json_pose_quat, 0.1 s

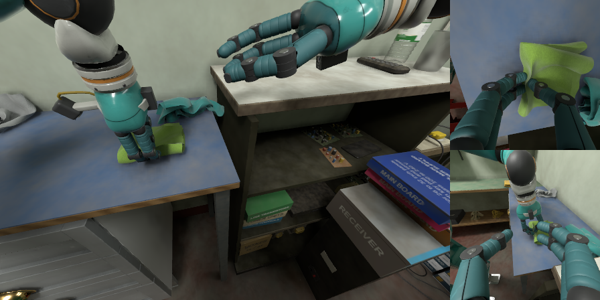R 413 -12 1007, -6 94 -35, 100 8 5, 40, tips 0 -29 145, 12 28 147, -12 28 147. L 440 151 844, 20 5 -98, 95 23 21, 0, tips 0 13 146, 12 -4 147, -12 -4 147. Base. Head 0 40. Camera 193 0 1053, 77 0 -64, 0 -100 0
{"right": {"position": [0.413, -0.012, 1.007], "rotation": [0.405, -0.545, -0.614, -0.403], "gripper": 0.040, "thumb": [0.000, -0.029, 0.145], "index": [0.012, 0.028, 0.147], "middle": [-0.012, 0.028, 0.147]}, "left": {"position": [0.440, 0.151, 0.844], "rotation": [0.066, 0.615, 0.782, 0.081], "gripper": 0.000, "thumb": [0.000, 0.013, 0.146], "index": [0.012, -0.004, 0.147], "middle": [-0.012, -0.004, 0.147]}, "base": [0.000, 0.000, 0.000], "head": [0.000, 0.699]}

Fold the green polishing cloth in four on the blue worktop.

{"left": {"position": [0.440, 0.152, 0.843], "rotation": [0.065, 0.614, 0.782, 0.081], "thumb": [0.000, -0.012, 0.134], "index": [0.012, 0.011, 0.139], "middle": [-0.012, 0.013, 0.138]}}
